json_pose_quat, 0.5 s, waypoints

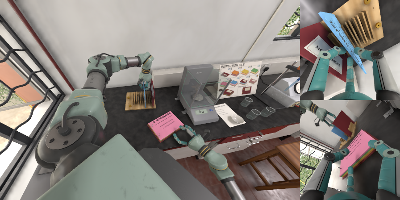R 458 130 941, 25 96 -10, 7 -12 -99, 69, tips 0 -10 148, 51 29 147, -50 31 147. L 527 529 1027, 1 15 -99, -75 65 9, 24, tips 0 20 146, 17 -10 147, -17 -10 147. Base. Head 43 45. Camera 86 58 1529, 51 48 -71, 68 -73 0
{"right": {"position": [0.458, 0.130, 0.941], "rotation": [0.659, -0.740, 0.058, -0.119], "gripper": 0.069, "thumb": [0.000, -0.010, 0.148], "index": [0.051, 0.029, 0.147], "middle": [-0.050, 0.031, 0.147]}, "left": {"position": [0.527, 0.529, 1.027], "rotation": [0.036, -0.411, 0.909, 0.065], "gripper": 0.024, "thumb": [0.000, 0.020, 0.146], "index": [0.017, -0.010, 0.147], "middle": [-0.017, -0.010, 0.147]}, "base": [0.000, 0.000, 0.000], "head": [0.750, 0.787]}

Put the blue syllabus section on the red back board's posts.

{"right": {"position": [0.456, 0.122, 0.964], "rotation": [0.666, -0.735, 0.054, -0.115], "gripper": 0.068, "thumb": [0.000, -0.009, 0.147], "middle": [-0.051, 0.031, 0.147]}, "left": {"gripper": 0.011, "thumb": [0.000, 0.013, 0.146], "index": [0.011, -0.006, 0.147], "middle": [-0.010, -0.006, 0.147]}, "base": [0.000, 0.000, -0.001]}
